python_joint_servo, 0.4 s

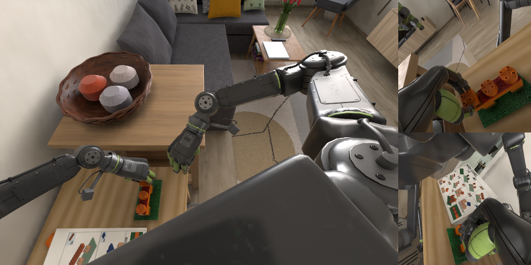R joints 75 50 -103 118 129 -49 -79, 255 -62 927, -21 26 -94, -48 82 33, 0, tips 21 44 80, 17 48 125, 6 43 74, -10 40 67, -22 39 60. L joints 62 42 -97 101 101 -51 -71, 330 89 804, 0 -1 -100, 46 89 -1, 26, tips 15 -25 124, 24 -66 125, 6 -66 126, -10 -43 56, -22 -41 51. Torso joints 470. Base. Head -26 58. Camera 85 -30 1424, 48 -23 -85, -44 -90 0
right.servo_j([1.313, 0.868, -1.796, 2.054, 2.243, -0.853, -1.381])
right.gripper.move(0.000)
right.move_thumb(0.021, 0.044, 0.080)
right.move_index(0.017, 0.048, 0.125)
right.move_middle(0.006, 0.043, 0.074)
right.move_ring(-0.010, 0.040, 0.067)
right.move_little(-0.022, 0.039, 0.060)
left.servo_j([1.086, 0.729, -1.696, 1.763, 1.761, -0.892, -1.244])
left.gripper.move(0.026)
left.move_thumb(0.015, -0.025, 0.124)
left.move_index(0.024, -0.066, 0.125)
left.move_middle(0.006, -0.066, 0.126)
left.move_ring(-0.010, -0.043, 0.056)
left.move_little(-0.022, -0.041, 0.051)
torso.move(0.470)
base.move(0.000, 0.000, 0.000)
head.move(-0.452, 1.009)

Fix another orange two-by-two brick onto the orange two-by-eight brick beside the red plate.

right.move_thumb(0.021, 0.044, 0.081)
right.move_index(0.017, 0.047, 0.125)
right.move_ring(-0.010, 0.040, 0.066)
left.servo_j([1.054, 0.728, -1.690, 1.737, 1.775, -0.876, -1.280])
left.gripper.move(0.011)
left.move_thumb(0.017, -0.050, 0.116)
left.move_index(0.022, -0.055, 0.122)
left.move_middle(0.005, -0.052, 0.120)
left.move_ring(-0.010, -0.044, 0.056)
left.move_little(-0.021, -0.041, 0.051)
